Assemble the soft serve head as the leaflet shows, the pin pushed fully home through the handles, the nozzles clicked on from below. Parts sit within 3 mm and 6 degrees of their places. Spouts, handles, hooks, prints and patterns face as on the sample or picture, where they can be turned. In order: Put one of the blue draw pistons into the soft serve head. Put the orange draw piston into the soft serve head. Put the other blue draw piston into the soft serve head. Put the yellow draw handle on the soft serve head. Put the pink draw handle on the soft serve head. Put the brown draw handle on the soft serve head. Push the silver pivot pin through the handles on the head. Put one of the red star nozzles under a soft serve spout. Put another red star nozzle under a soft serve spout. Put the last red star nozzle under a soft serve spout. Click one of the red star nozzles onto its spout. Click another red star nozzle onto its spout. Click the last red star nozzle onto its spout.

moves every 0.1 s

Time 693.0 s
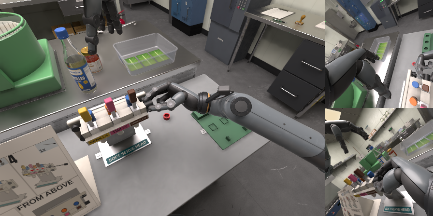C550 R493578325410513457456492590010t517533623i525561626m506558623r486543556e614582266 L466538342494600496481495402096t517513622i529394623m506393625r482393621e389521282 E500550

hold
Rt505538481i498476490m500484492
Rt504529487i498481493m500488494
R493499496t501510497i499493498m500496498
R496499498t501499500i500501500m500501500
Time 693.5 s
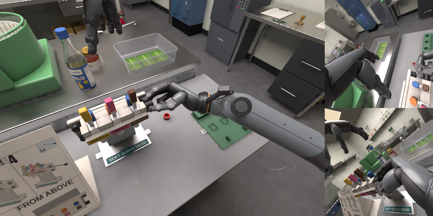C550 R493578325410513457456492590011t516533623i525561626m506558623r486543556e614582266 L466538342494600496481495402096t517513622i529394623m506393625r482393621e389521282 E500550

R499500499t501499500i500501500
R501500501t501499500i500502500m500502500
R502500501t501499500i500502500m500502500
Rt501495500i501507499m500506500r500499502
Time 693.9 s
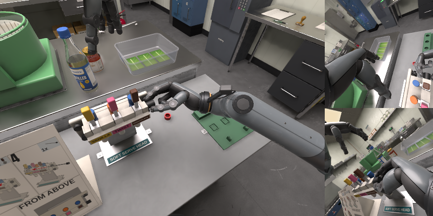C550 R494578325411513457456492589016t516530623i525564626m506561623r486543556e615584265 L466538342494600497481495402096t517513622i529394623m506393625r482393621e390521283 E500550

Rt501492500i501507499m500510501r500499505 L501500500
Rt500494500r500498508
Rt500498501i500502500m500504501r500498507
R501500500r500499505
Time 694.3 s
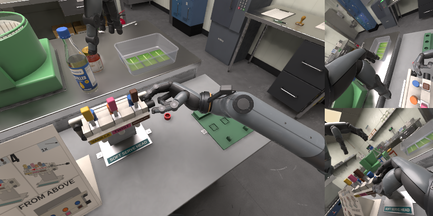C550 R494578325411513457456492589030t517523623i526570625m506570624r487541563e615584265 L466538342494600496481495402096t517513622i529394623m506393625r482393621e390521283 E500550

R503500501t500501500r500500503
R505500503i500499500r500500502
R510500506
R516500510
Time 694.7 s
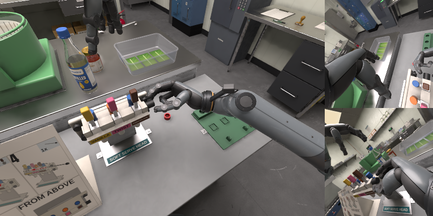C550 R497578327411513457456492589029t517524623i526570625m506569624r487540566e615585264 L466538342494600497481495402096t517513622i529394623m506393625r482393621e390521283 E500550

R521500512
R523500513
R518499511
R512500507 L499500500
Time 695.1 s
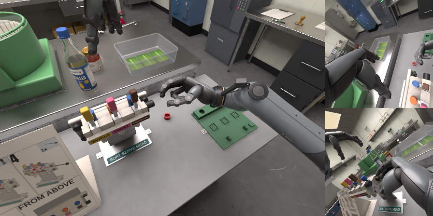C550 R506578332411513457456492589029t517524623i526569625m506569624r487540567e614587261 L466538342494600497481495402096t517513622i529394623m506393625r482393621e390521283 E500550

R505500503
R501500501
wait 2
Rt500499500i500502500
Rt500491502i501511502m500493496
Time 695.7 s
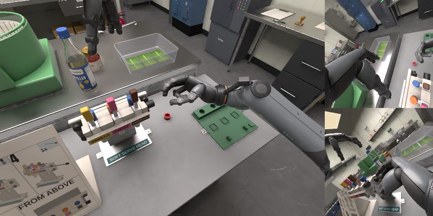C550 R507578333411513457456492589029t517524623i526570625m506569624r487540567e614587261 L466538342494600497481495402096t517513622i529394623m506393625r482393621e390521283 E500550

Rt499478502i502523502m500479478
Rt500470500i503527500m500477462
Rt500471497i502525497m500484461
Rm500496475
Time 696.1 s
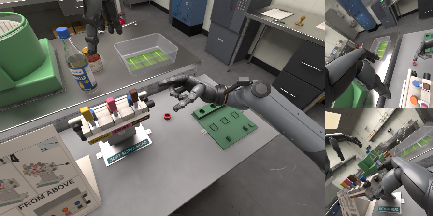C550 R507578333411513457456492589059t517496624i528598626m506545589r487540567e614587261 L466538342494600497481495402096t517513622i529394623m506393625r482393621e390521283 E500550

Rm500498489
Rm500499494
Rm500499495
Rm500500497
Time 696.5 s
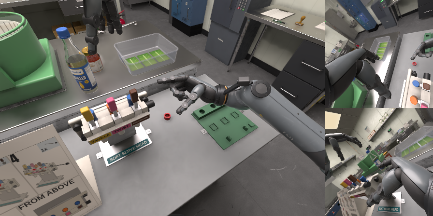C550 R507578333411513457456492589071t517487622i529605624m506544576r487540567e614587261 L466538342494600497481495402096t517513622i529394623m506393625r482393621e390521283 E500550

hold
hold
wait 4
R499504503500502498500t500506502i500497501
R498509508499504496500t500512502i499490501
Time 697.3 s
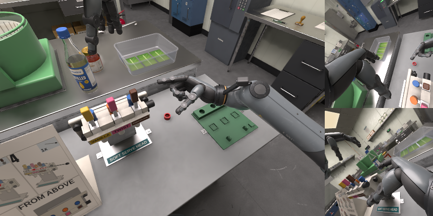C550 R507579334410514459458493590068t517490623i529604624m506544575r487540567e615587261 L466538342494600497481495402096t517513622i529394623m506393625r482393621e390521283 E500550

R497518515498508494500t500511501i498485501e507484507
R498527521498512491500t500511500i499487500
R502533525498514489500t500510500i499489500
R505535526498515489500t500512500i499489500
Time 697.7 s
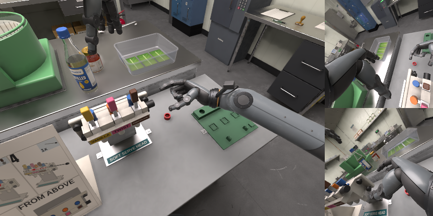C550 R507592344407526474474501596045t517504624i527587625m506544575r487540567e618578265 L466538342494600497481495402096t517513622i529394623m506393625r482393621e390521283 E500550

R508532523498514490500t500513500i499488500
R509527519498512492500t500511500i500495500e500497503
R509526516498511492500t500510499i499490499m500500499r500500499e492529491
R509530515498512490500t500499500i500497500m500499500r500500501
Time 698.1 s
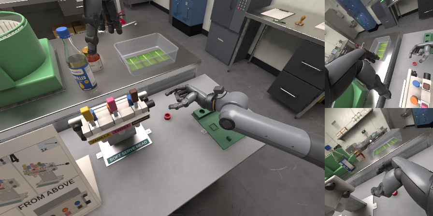C550 R510604353408537489491507599026t517517623i526575625m506544575r487540566e618577267 L466538342494600497481495402096t517513622i529394623m506393625r482393621e390521283 E500550

R510532515498514489500t500501500r500500501
R508530512498516489500t500507500i499492499m500500499r500500499
R504527507498516489500t500502500i500501500m500501500r500500499
R501524502498515488500r500500499
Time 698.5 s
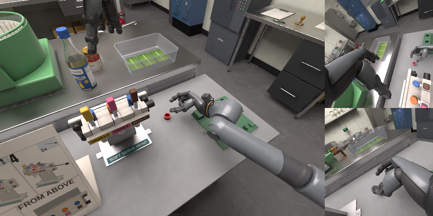C550 R514618357415552508515510598022t517520624i526572625m506544574r487540566e608596259 L466538342494600496481495402096t517513622i529394623m506393625r482393621e390521283 E500550

R498521498498515489500m500500501r500500501
R495517495498515489500t500498500
R493514494498513490500
R494509495499509493500
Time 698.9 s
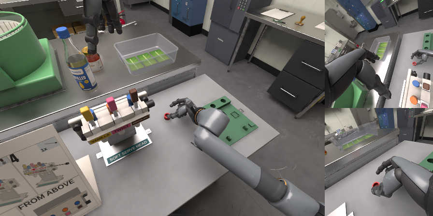C550 R512625356427565522536509593026t517517624i526575625m506544575r487540567e596609254 L466538342494600496481495402096t517513622i529394623m506393625r482393621e390521283 E500550

R496506497499506496500
hold
hold
hold
R499501499
